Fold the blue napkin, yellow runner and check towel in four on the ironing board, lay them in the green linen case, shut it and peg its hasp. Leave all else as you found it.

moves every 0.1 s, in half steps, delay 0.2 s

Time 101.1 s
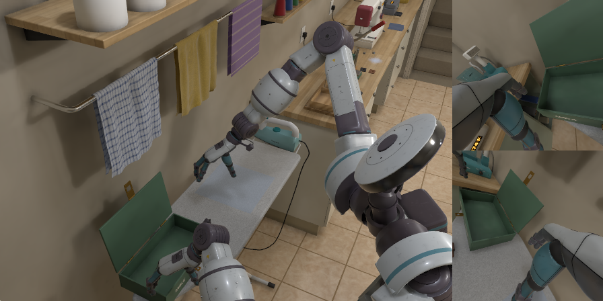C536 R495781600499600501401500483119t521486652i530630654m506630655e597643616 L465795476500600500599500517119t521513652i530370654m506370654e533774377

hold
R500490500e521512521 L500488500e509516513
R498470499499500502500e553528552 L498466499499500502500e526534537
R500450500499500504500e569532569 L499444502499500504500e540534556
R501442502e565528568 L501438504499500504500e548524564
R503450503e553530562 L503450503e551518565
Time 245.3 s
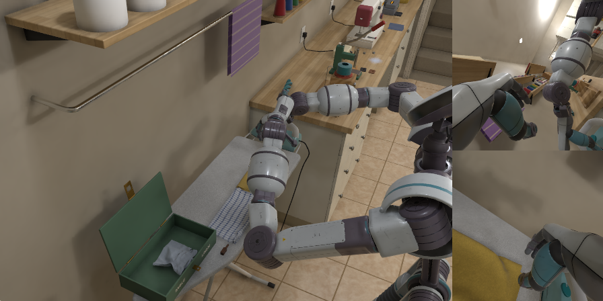C536 R558797692497600501412497547050t521523654i530593655m506593654e697729675 L563733654491549586457576452050t521477653i530407655m506407655e537766491

L498498472519506487500e452406457
L485500466517502484500e455398455
L477496464515498484500e462398459
L485490460514496481500e470406466
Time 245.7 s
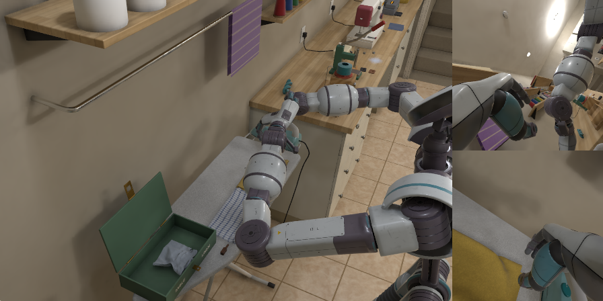C536 R558797692497600501412497547050t521523654i530593655m506593654e697729675 L568731650502536593459585467050t521477653i530407655m506407655e529752483

L495488461511496478500e477414472
L499490462509496476500e484422478
L494490463507494475500e487424481
L484494462505490476500e489426482
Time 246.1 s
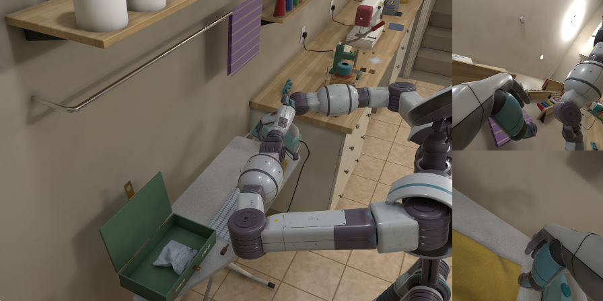C536 R558797692497600501412497547050t521523654i530593655m506593654e697729675 L564729642504526596472593476050t521477653i530407655m506407655e522733475

L476500462502486478500e491432481
L468502459500484479500e495436482
L462504459499482481500e497438480
L458508460499480483500e499444481
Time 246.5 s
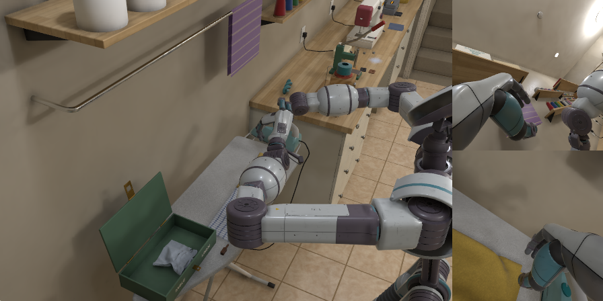C536 R558797692497600501412497547050t521523654i530593655m506593654e697729675 L561727634501521598490597479050t521477653i530407655m506407655e520718471

L458510460500480485500e501450484
L455510462500480487500e501454484
L457512462498480487500e500458485
L460510465497482489500e502464488
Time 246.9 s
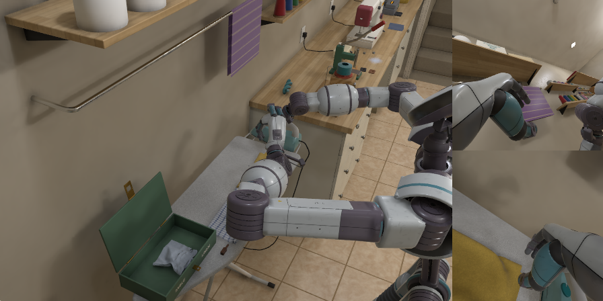C536 R558797692497600501412497547050t521523654i530593655m506593654e697728675 L551729625491522597506598479050t521477653i530407655m506407655e519706467

L466508469498484493500e503470489
L471504472499486496500e502474492
L478506477499488496500e502480494
R500504500500500500500 L484508485499490496500e501488496
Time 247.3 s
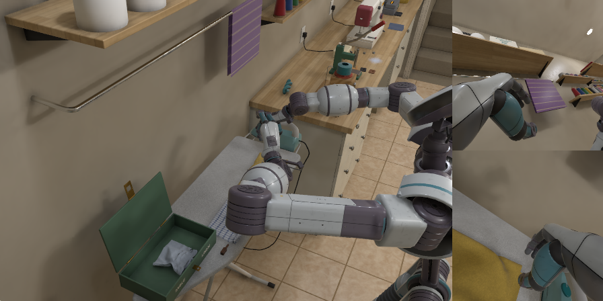C536 R558797692497600501412497547050t521523654i530593655m506593654e697729675 L542731617480524595516597479050t521477653i530407655m506407655e520698463

L488500490499494498500e502490499
Le501492498
R502504499 L499506498498498499500
hold
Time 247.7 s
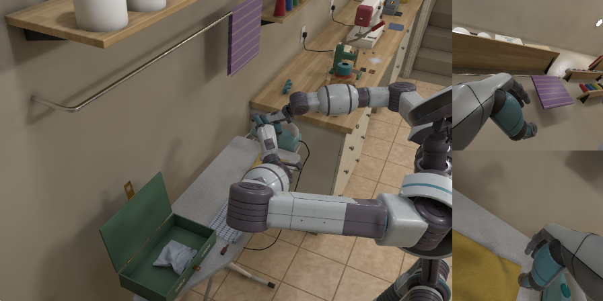C536 R558797692497600501412497547050t521523654i530593655m506593654e697728675 L537732614474524594520596481050t521477653i530407655m506407655e520695462

hold
hold
hold
L498516512492494493500e499514504
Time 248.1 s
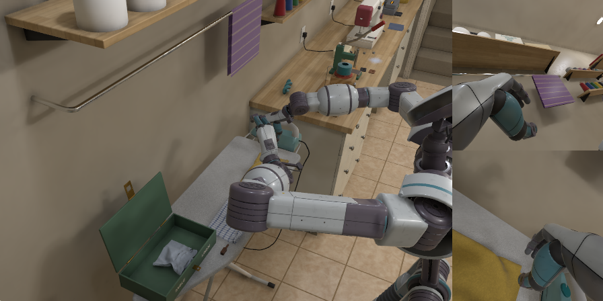C536 R558797692497600501412497547050t521523654i530593655m506593654e697729675 L537732613473525593520596480050t521477653i530407655m506407655e520695462

L498536522481488486500e498524512
L495554530471484479500e499510531
L495564536465482477500e502488551
L496568541464480475500e505474568
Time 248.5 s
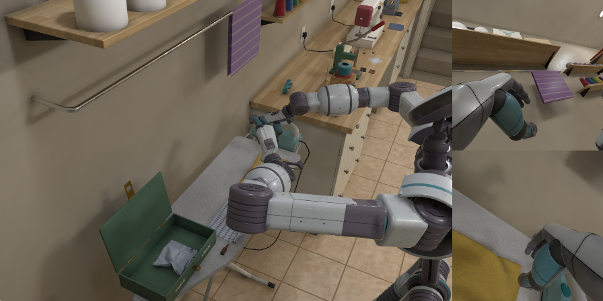C536 R558797692497600501412497547050t521523654i530593655m506593654e697728675 L537736615471532590525593475050t521477653i530407655m506407655e520697463

L494568542462478474500e509468576
L492572539460478473500e513466581
L494570540461478476500e517466584
L492568539461478476500e522468588
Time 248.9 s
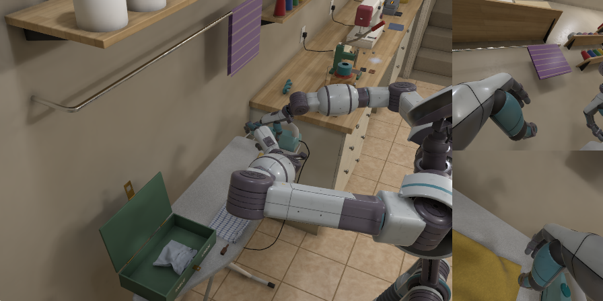C536 R558797692497600501412497547050t521523654i530593655m506593654e697729675 L535751622468558575545579459050t521477653i530407655m506407655e521694475

L492572541460478473500e523474590
L492572541460478473500e527478592
L492570541462478474500
L489566543461478476500e523520582
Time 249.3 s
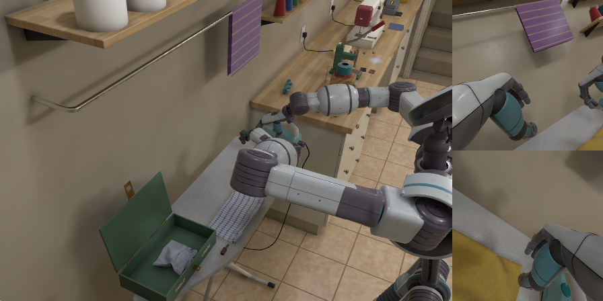C536 R558797692497600501412497547050t521523654i530593655m506593654e697729675 L533766630471581552565556448050t521477653i530407655m506407655e524689492

R500502500 L490572541461478476500e522542580
R498508499 L490576539465480477500e526544581
R491510502 L487572538469482478500e531534576
R487528502499498498500 L489578530475486480500e529542565
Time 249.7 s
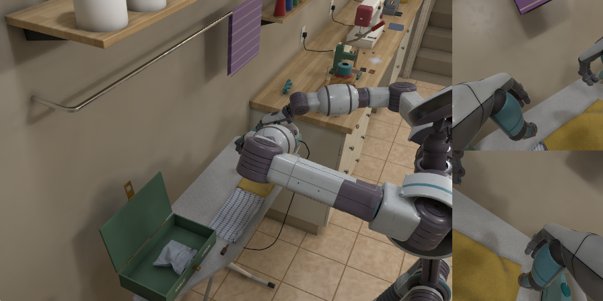C536 R558797692497600501412497547050t521523654i530593655m506593654e697729675 L532780636480594527579532448050t521477653i530407655m506407655e529693509

R482546505 L489584524482490484500e522554551
R475556507497498495500 L486586519489494488500e516558536
R471562508497498495500 L485586514493498489500e513560527
R474564505499498496500 L487578509496498493500e511554518
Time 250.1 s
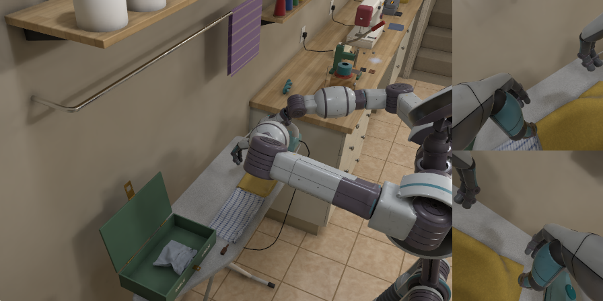C536 R556803693498600500411498546050t521523654i530593655m506593654e694731674 L530799643495600503588506454050t521477653i530407655m506407655e535702523

R482560505 L492568506499498496500e511546514
R493550504 L496554505501500498500e507536511
R500544500500500500500 L502548501e506532508
R502538501 L502538499
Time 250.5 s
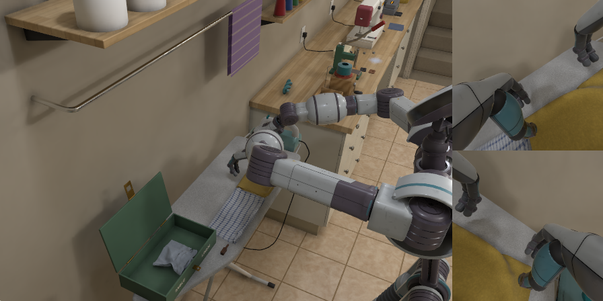C536 R551816694502600499411502545050t521523654i530593655m506593654e686736673 L527815645501600499589498455050t521477653i530407655m506407655e538713528

R500526500 L500526500
R501516498 L498514499
hold
L500500500
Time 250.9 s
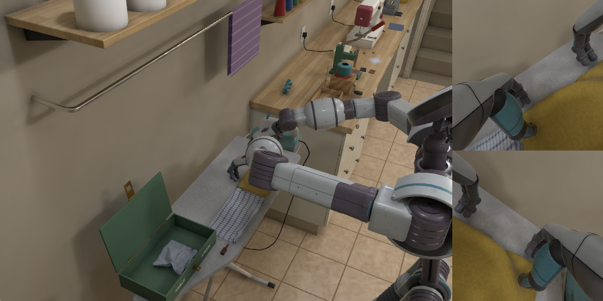C536 R551823694502600499411502545050t521523654i530593655m506593654e684739673 L528823645502600499589498455050t521477653i530407655m506407655e539718529

R500500500
hold
L500500500
hold
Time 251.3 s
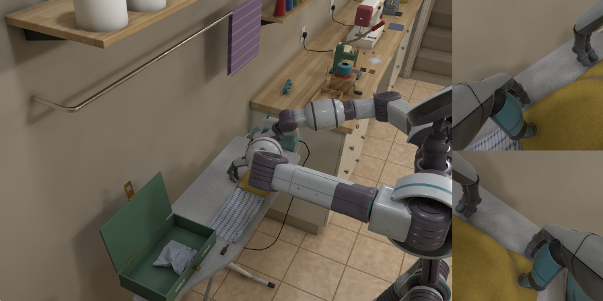C536 R551824694502600499411502545050t521523654i530593655m506593654e684740672 L528824645502600499589498455050t521477653i530407655m506407655e539719529

R500500500
R500504500 L500504500
R500506500 L500506500
R500508500 L500508500
R500508500 L500508500
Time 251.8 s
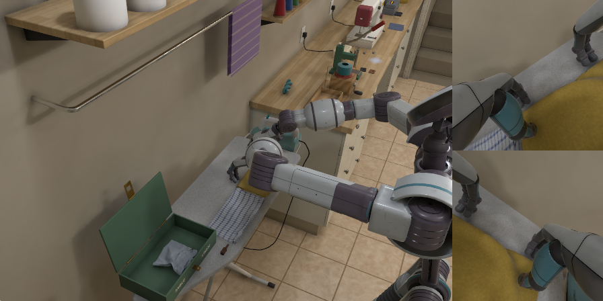C536 R551824694502600499411502545050t521523654i530593655m506593654e684740672 L528824645502600499589498455050t521477653i530407655m506407655e539719529

hold
R502508499t500506500i500496500m500497500 L502508499t500496500i500504500m500504500
R504508499t500508500i500494500m500495500 L502508499t500495500i500506500m500505500
R507508498m500495500 L505508497t500495500m500505500
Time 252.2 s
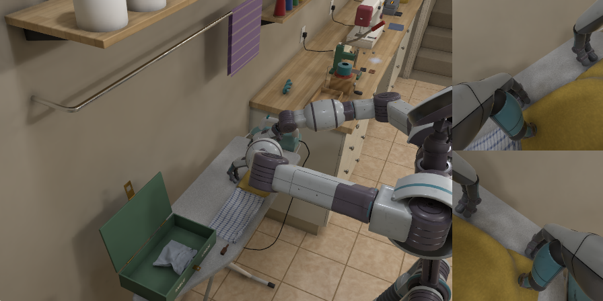C536 R551825694502600499411502545050t521522654i530593655m506593654e683740672 L528825645502600499589498455050t521477653i530406655m506407655e539720529

R505508497t501507500i500494500m500495500 L505506497t500495500i500506500m500505500
R504508499t501506500i500494500m500495500 L505506497t500496500i500506500m500505500
R504508499t501506500i500494500m500495500 L504506499t500496500i500506500m500505500
R504508499t501507499i500494499m500495500 L505506497t500496500i500507500m500505500
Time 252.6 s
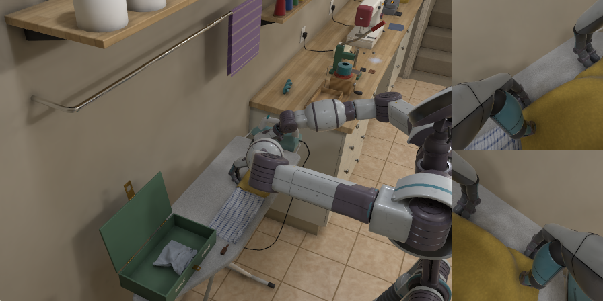C536 R552825693502600499411502545039t521528654i530587655m506587654e684740672 L529825645502600500589498455039t521472653i530412655m506413655e539720529

R505506497t501507499i500494499m500495500 L505506497t500496500i500507500m500505500
R507506498i500495500m500495500 L505506497t500496500i500507500m500505500
R504506499t501500500m500495500 L505506497t500496500i500507499m500506500
R504506499i500496500m500495500 L505506497t500496500i500507499m500506500
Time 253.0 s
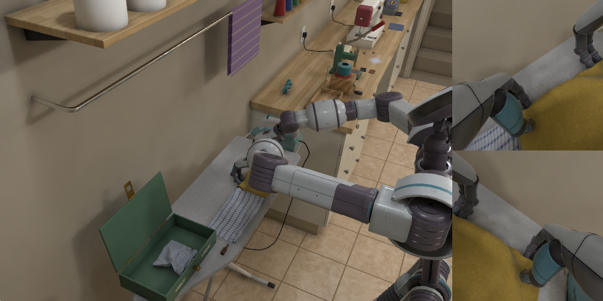C536 R553825693502600499411503545027t521533653i530579654m506581654e685740673 L530825644502600500589498455028t521467653i530419655m506419655e538720528

R507506498i500495500m500495500 L505506497t500496500i500506499m500506499
R507506498i500495500m500495500 L505506497t500496500i500505500m500506500
R507506498i500495500m500495500 L505506497t500496500i500504500m500505500
R507508498i500494500m500495500 L505506497t500496500i500504500m500505500
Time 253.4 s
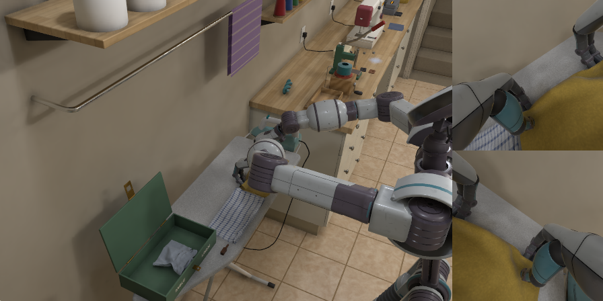C536 R554825692502600499411502545019t521535653i530574655m506575655e687740673 L531825644502600499589498455015t521462653i529428654m506426655e538720528

R507508496i500494500m500495500 L505506497t500496500i500505500m500506500
R507508496i500494500m500495500 L507506496t500496500i500505500m500505500
R509508497i500493500m500495500 L507506496t500496500i500506500m500506500
R509508497i500493499m500494500 L507508496t499496500i500506499m500505499
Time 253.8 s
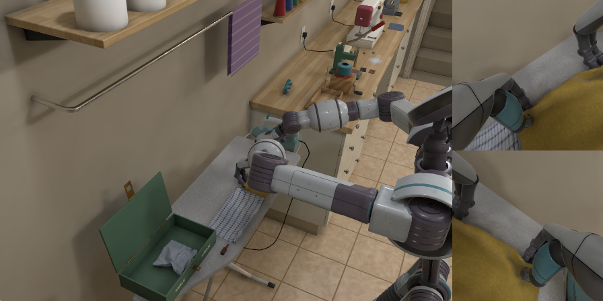C536 R555825692502600499411502545012t521536653i530568655m506569655e688739673 L532825643502600500589498455005t522458653i529432655m506433655e538720528

R509508497t500501501i500496499m500499500 L507508496t499496500
R507508498t501510498i500492497m500497498 Lt499494500i500504499
Rt502519495i499486494m500494496 Lt500491498i500510497m500505498
Rt503525492i499482492m500491495 Lt501482493i499518493m501509496
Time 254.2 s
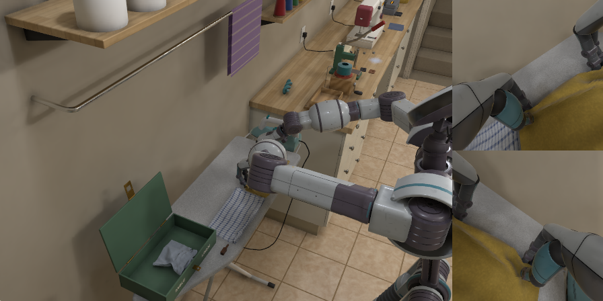C536 R556825691502600499411502545006t521537653i530563655m506563655e689739673 L533825642501600500589499455000t522455654i530434656m506436655e538719527

Rm501493497 Lt502474489i498523490m501512494
Li498522491m501510495
Rm501494498
R503506503t504523493m500494497 L502506499i493518492
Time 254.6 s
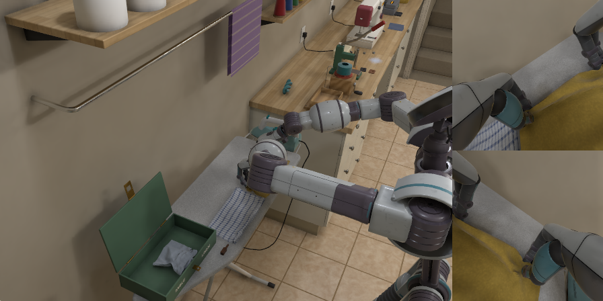C536 R557825690502600499411502545000t520541652i526561654m506560653e690739673 L534825642501600500589499455000t522454654i532435656m506438655e538719527

R506500502 L504500499t502474490
R508490500m500493497 L507490498
R510478501t503523492 L510478495498500499500
R513466500 L512468493
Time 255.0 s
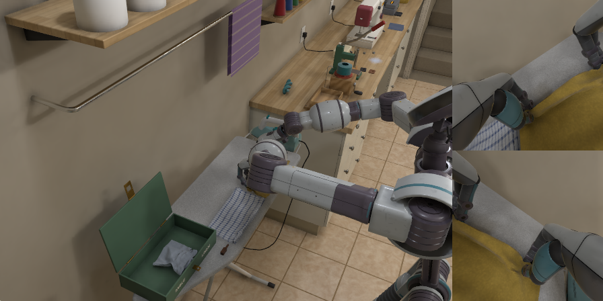C536 R557825690502600499411502545000t520542652i526562654m506560653e690739673 L534825642502600500589498455000t522453653i536438655m506439655e538719527

R512454495 L512456493e497468495
R513448491 L512448493e497462495
R512436493500500500500 L512434495e496454493
R512430493 L514428496e494452492
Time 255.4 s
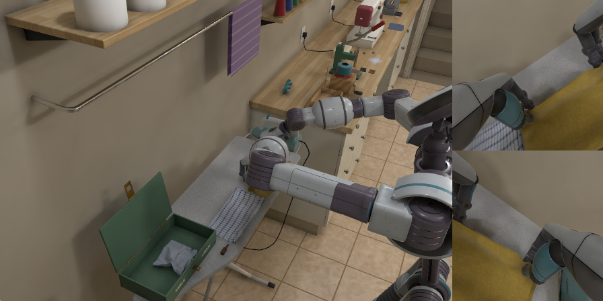C536 R559818690502600499411502545000t520542652i526562654m505558653e693736673 L536818641502600499589498455000t522453653i536438655m506439655e537715526

R512420495500500500500 L512422495500498500500e493450489
R510416495 L512418495499498502500e495448488
R511418493499500502500 L512418495e497450489
R510420495 L512420495e500450487
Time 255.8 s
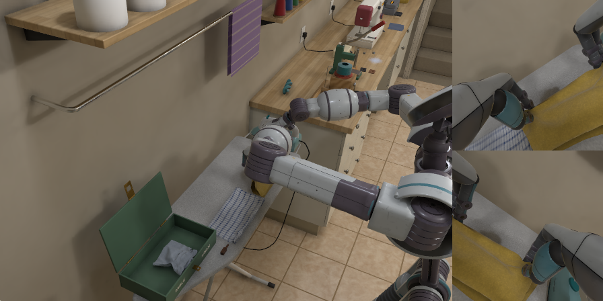C536 R561805689501600500411501545000t520542652i526562654m505558653e698730674 L538805640501600499589498455000t522453653i535438655m506439655e535705524

R509434497500500500500 L509434497500500500500e499458489
R507448498 L507448498
R505476497 L503476497
L500488500
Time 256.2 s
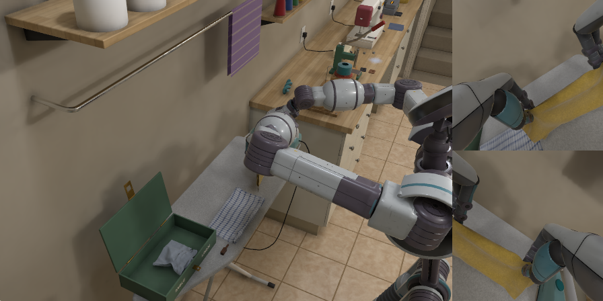C536 R563786688499600500411499545000t520542652i526562654m505558653e702725675 L541786639500600500590500456000t522453653i535438655m506439655e535694521

hold
hold
R500500500
hold
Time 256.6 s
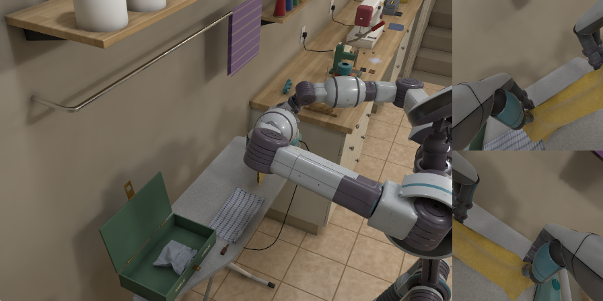C536 R564783687500600500411500545000t520542652i526562654m505558653e703724675 L541783639500600500590500456000t522453653i535438655m506439655e535692520

hold
hold
hold
hold
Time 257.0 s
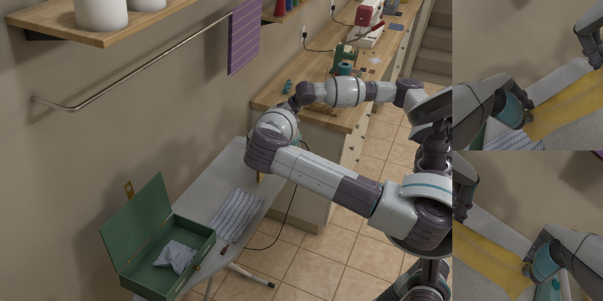C536 R564783687500600500411500545000t520542652i526562654m505558653e703724675 L542783639500600500590500456000t522453653i535438655m506439655e535692520

R500500500 L500502500
hold
hold
hold
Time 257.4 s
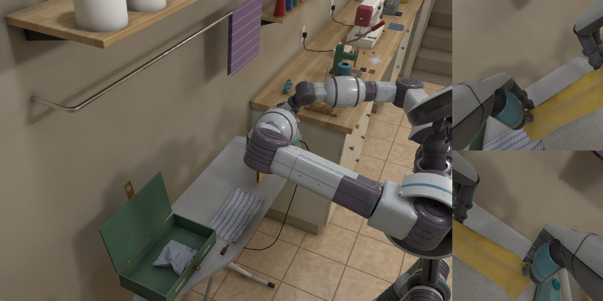C536 R564783687500600500411500545000t520542652i526562654m505558653e703724675 L541783639500600500590500456000t522453653i535438655m506439655e535692520

hold
hold
hold
hold
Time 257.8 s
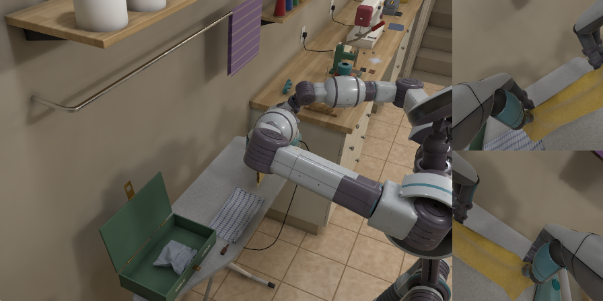C536 R564783687500600500411500545000t520542652i526562654m505558653e703724675 L541783639500600500590500456000t522453653i535438655m506439655e535692520

hold
hold
hold
hold
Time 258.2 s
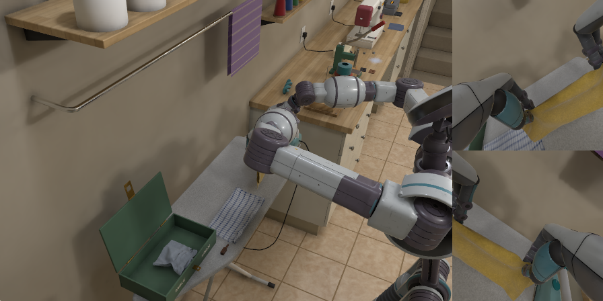C536 R564783687500600500411500545000t520542652i526562654m505558653e703724675 L541783639500600500590500456000t522453653i535438655m506439655e535692520

R488494476 L490494476
R478488449 L477488451
R464480425 L464480426e471476429
R459478413 L457480412e469472416
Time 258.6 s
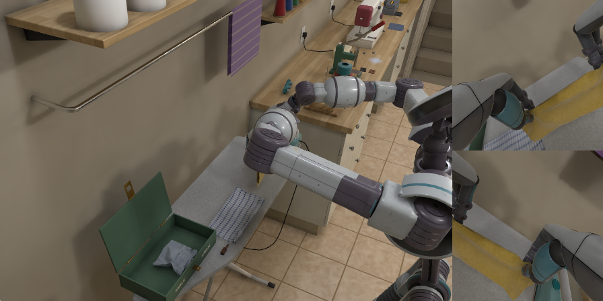C536 R564782686500600500411500545000t520542652i526562654m505558653e702724675 L541783637500600499590500456000t522453653i535438655m506439655e534692519

R455478405e446502500 L455478405e470474405
R456486403e439504501 L455486401e472482400
R453490398 L453490400e475484394
R452498394500500500500 L452498396499502502500e476490391
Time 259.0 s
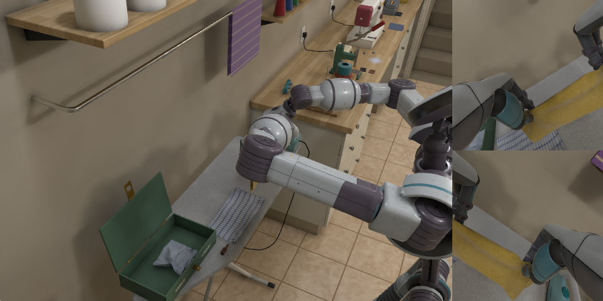C536 R555778669500600500411500545000t520542652i526562654m505558653e693725675 L533779620500600500590500456000t522453653i535438655m506439655e527687502

R451498391501500502500 L449498393e482494386
R450498389 L448498388e487496383
R450496389501500502500 L448496388500500500500e495494384
R450502387 L452502389500500500500e500500383
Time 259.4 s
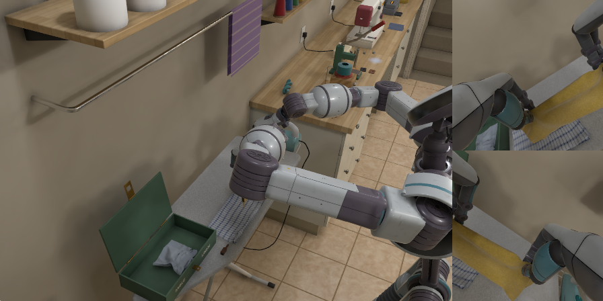C536 R545777648499600500411499545000t520542652i526562654m505558653e679728675 L523778599499600500589501455000t522453653i535438655m506439655e522685479

R452502389502500501500 L449502391499500502500e504504382
R451500391502500501500 L449500393501500502500e510506382
R451500391501500502500 L449500391e517506382
R449498391 L449498391e522506384
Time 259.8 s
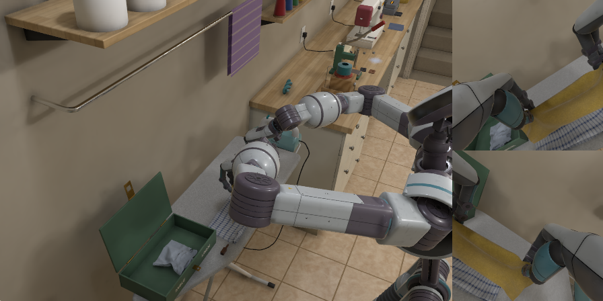C536 R534777624498600501411497545000t520542652i526562654m505558653e659732670 L512777576498600501589503455000t522453653i535438655m506439655e522685454

R450500389501500502500 L449500391500500500500e528510385
R450500389 L449502391499500502500e533512389
R450498389501500502500 L449498391e540514389
R452502389501502502500 L450502389499500502500e543518392
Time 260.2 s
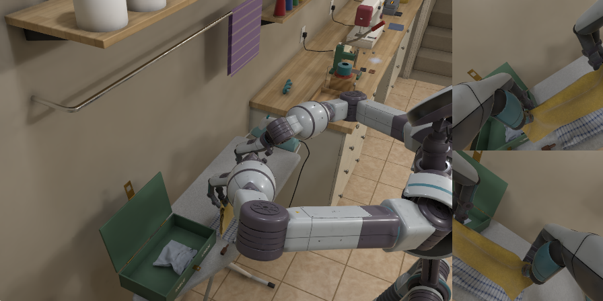C536 R525777604497600502411496545000t520542652i526562654m505558653e639735662 L502777556497600502589504454000t522453653i535438655m506439655e526687430

R452504389 L450504389e546524395
R450500389501500502500 L449500391501500502500e551524400
R449496391503500503500 L449498393e556530402
R451498391 L451498393501500502500e556542410
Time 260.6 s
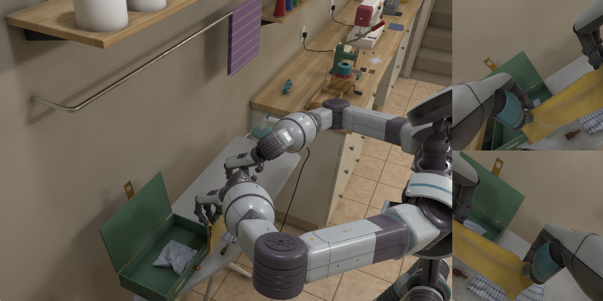C536 R513777579495600502412495546000t520542652i526562654m505558653e619737649 L490777531495600502589505454000t522453653i535438655m506439655e535691407

R450498389501500502500 L449500391e559538415
R451506391501500502500 L452508389502502501500e558532425
R452502402503500505500 L451502404503502503500
R462516418501500504500 L460516419503500505500
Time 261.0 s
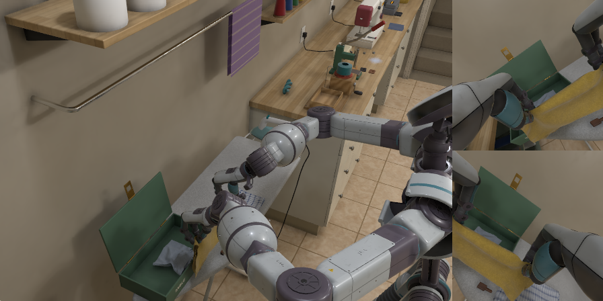C536 R503777556495600503412494546000t520542652i526562654m505558653e601738632 L479778508494600502589507454000t522453653i535438655m506439655e546698389

R474540448502500507500 L472538448
R479550479503500509500e492520477 L479548479502500507500
R478556504503500509500e502520492 L478552504503500509500
R473554515502500509500e505522497 L473554513503500509500
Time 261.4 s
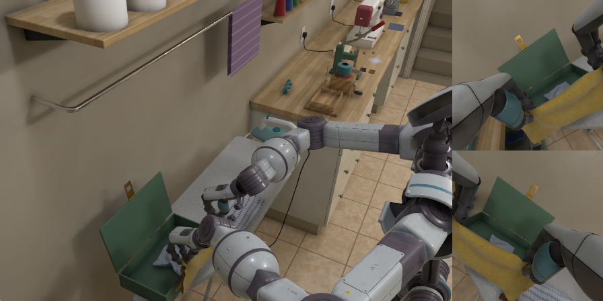C536 R494780538492600505412490546000t520542652i526562654m505558653e591740616 L471781491492600505588510454000t522453653i535438655m506439655e555703379

R465550519502500507500e505520497 L465550519504500507500
R458542521504500507500 L458544521504500507500
R456538522503500509500 L456538522506500508500
R456540522503498509500 L456540522504500507500
